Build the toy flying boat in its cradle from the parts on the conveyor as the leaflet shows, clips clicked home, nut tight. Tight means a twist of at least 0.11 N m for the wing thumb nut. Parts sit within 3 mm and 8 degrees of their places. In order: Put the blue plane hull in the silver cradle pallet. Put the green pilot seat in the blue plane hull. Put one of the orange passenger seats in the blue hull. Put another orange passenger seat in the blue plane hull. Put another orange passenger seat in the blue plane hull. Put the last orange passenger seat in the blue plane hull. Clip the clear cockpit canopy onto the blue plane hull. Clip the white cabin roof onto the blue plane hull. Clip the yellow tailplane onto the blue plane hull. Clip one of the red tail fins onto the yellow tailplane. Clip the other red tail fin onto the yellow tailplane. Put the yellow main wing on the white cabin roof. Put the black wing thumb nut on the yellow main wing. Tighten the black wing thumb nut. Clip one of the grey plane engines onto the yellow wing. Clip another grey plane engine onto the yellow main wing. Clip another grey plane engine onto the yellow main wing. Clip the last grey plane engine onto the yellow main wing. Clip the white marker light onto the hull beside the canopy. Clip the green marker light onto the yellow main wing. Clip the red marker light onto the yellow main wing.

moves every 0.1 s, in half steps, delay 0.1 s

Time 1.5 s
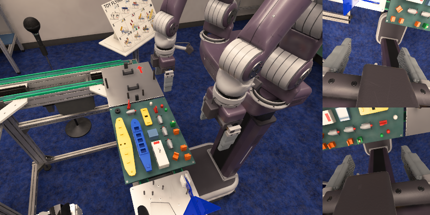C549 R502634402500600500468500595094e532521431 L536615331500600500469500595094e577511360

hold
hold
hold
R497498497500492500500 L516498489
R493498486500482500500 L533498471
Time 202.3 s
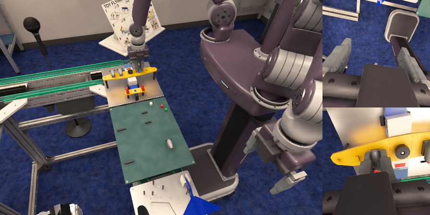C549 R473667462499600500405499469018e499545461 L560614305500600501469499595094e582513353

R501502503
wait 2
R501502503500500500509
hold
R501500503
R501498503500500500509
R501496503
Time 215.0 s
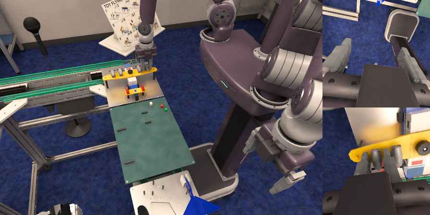C549 R482666464499600500405499468028e502541463 L560614305500600501469500595094e582514353

R505410483
R511428450
R517458418
R519484397
R517494392
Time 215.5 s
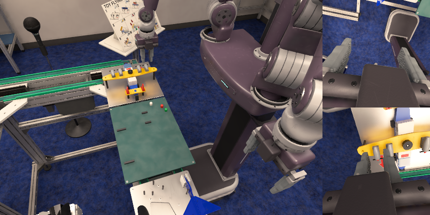C549 R484648455498600500405499469028e514528456 L560614305500600500469500595094e582514353

R518502390
R519508393
R519528401
R517550416
R511578446
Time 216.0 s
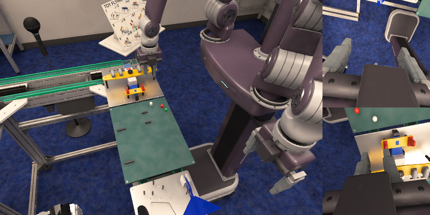C549 R488650427499600501405499469028e516530439 L560614305500600500469500595094e582514353

R506596476
R502596495
R502584501
R503564503
R504544502
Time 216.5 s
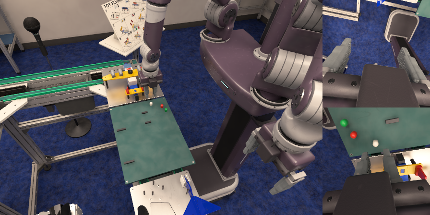C549 R489672420500600500405500468028e505548428 L560614305500600501469500595094e582514353

R504522502
hold
hold
hold
R502514501500502500500
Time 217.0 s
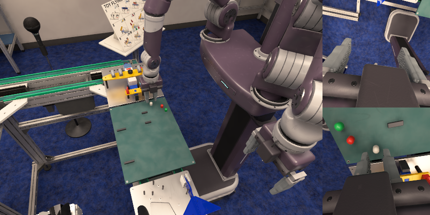C549 R489678420499600500405499468028e503553427 L560614305500600501469499595094e582514353

R502528501
R502530501
R501522503
R501512503
R503506503
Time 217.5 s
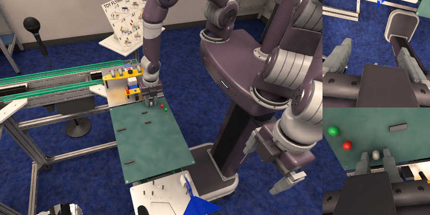C549 R489684420499600500405499469028e501558426 L560614305500600501469499595094e582514353

hold
R502500501
R502498501500500500481
hold
hold
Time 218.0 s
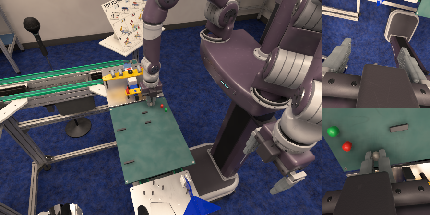C549 R490685420499600500405499469013e501559426 L560614305500600501469499595094e582514353

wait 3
R501474503
R501446503
R502416501
R500400504
R492400518
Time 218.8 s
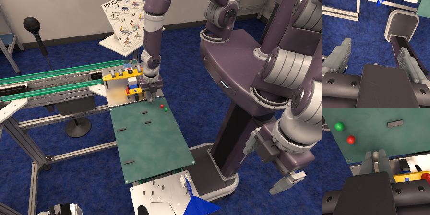C549 R489675420499600500405499469013e504550428 L560615305500600501469499595094e582514353

R481412538
R466442563
R454470585
R447488597
R443496600
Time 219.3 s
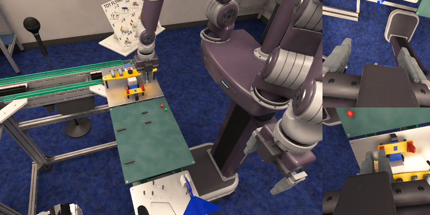C549 R483657431500600499405499469013e509535441 L560614305500600501469499595094e582514353

R445498600
R448498599
R446498598
R446500598
R446502598
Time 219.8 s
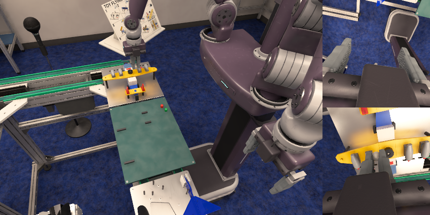C549 R467656459500600499405500469013e501539461 L560614305500600501469499595094e582514353

R446504598
R449516596
R456534585
R471556555
R490570524
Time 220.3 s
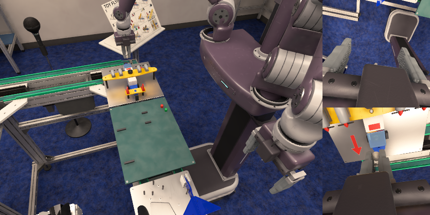C549 R455660480500600499405500469013e496547472 L560614305500600501469499595094e582514353

R500562504
R503542499
R503520499
hold
hold
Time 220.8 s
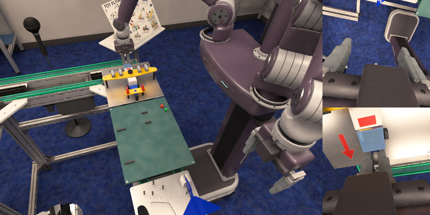C549 R454673483500600500405500469013e491557474 L560614305500600501469500595094e582514353

hold
R502502501
R502506501
R502506501
R502504501
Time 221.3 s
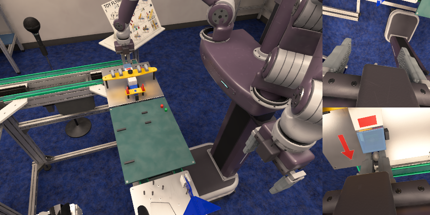C549 R454674483500600500405500469013e491558475 L560614305500600501469500595094e582514353

R502506501
R502506501
R503508499
R503512499
R502510501
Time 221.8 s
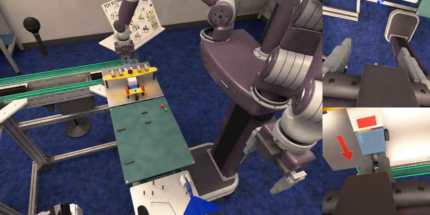C549 R454675483499600500405499469013e490560475 L560614305500600501469499595094e582514353

hold
R502502501
R502500501
hold
hold
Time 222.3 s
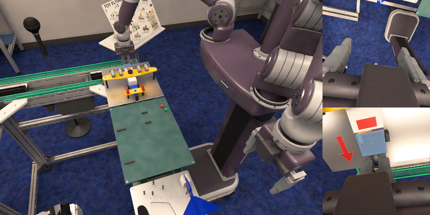C549 R454676483499600500405499469013e490560475 L560614305500600501469499595094e582514353

hold
R502500501500500500509
hold
R502496501
R502494501499500502509
hold
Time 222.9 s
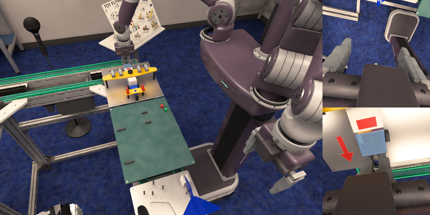C549 R454676483499600500405499469014e490560475 L560614305500600501469500595094e582514353

R502496501500500500500
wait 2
R502498501
R502500501500500500514
R502502501500500500510
hold
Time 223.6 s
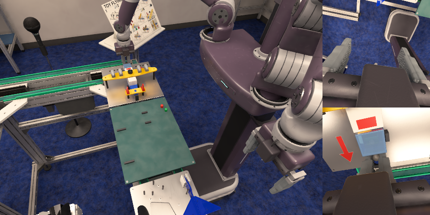C549 R454676483499600500405499469014e490560475 L560614305500600501469500595094e582514353

hold
hold
hold
hold
hold
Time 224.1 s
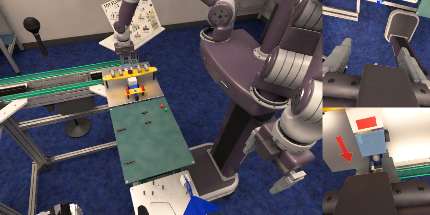C549 R453676483499600500405499469024e490560475 L560614305500600501469500595094e582514353

R504492500
R504470500
R503444499
R504416495
R513404486500500500504
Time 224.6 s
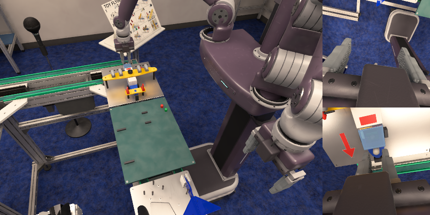C549 R454669483499600500405499469024e492555474 L560614305500600500469500595094e582514353

R534424458
R556458428
R568482410
R572492407
R572498407
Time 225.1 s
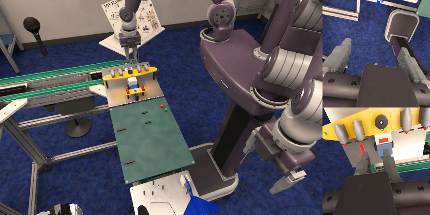C549 R465655468498600500405499469028e501539465 L560614305500600500469500595094e582514353

R572500407
R573500408
R573500410
R571500409
R571500409
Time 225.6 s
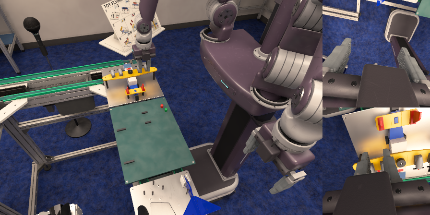C549 R484655441498600501405499469028e510533447 L560614305500600500469500595094e582514353

R572500407
R572500407
R571504409
R569512412
R559540425
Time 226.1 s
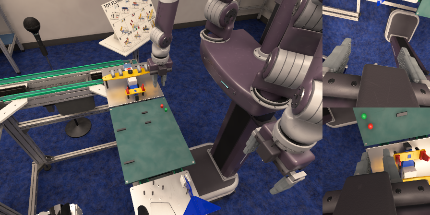C549 R500656419498600501405499469028e518532433 L560614305500600500469500595094e582514353

R544566445
R524584469
R511584490
R504568500
R503546503
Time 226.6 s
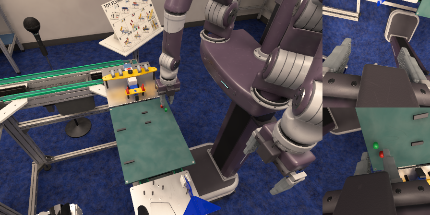C549 R508675409500600500405500469028e516549417 L560615304500600501469499595094e582514353

R503524503
hold
hold
R501498503500500500500
hold
hold
